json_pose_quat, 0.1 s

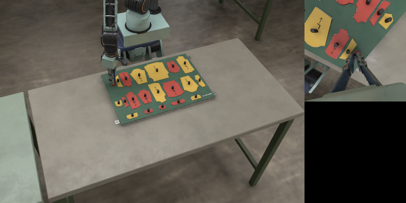R 264 -227 32, -3 -4 -100, 78 -63 1, 10. Base. Camera 1440 -466 1222, -61 24 -76, 35 94 2
{"arm": {"position": [0.264, -0.227, 0.032], "rotation": [0.013, 0.902, 0.431, -0.021], "gripper": 0.010}, "base": [0.000, 0.000, 0.000]}

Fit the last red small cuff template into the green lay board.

{"arm": {"position": [0.264, -0.227, 0.029], "rotation": [0.013, 0.902, 0.430, -0.022], "gripper": 0.000}}
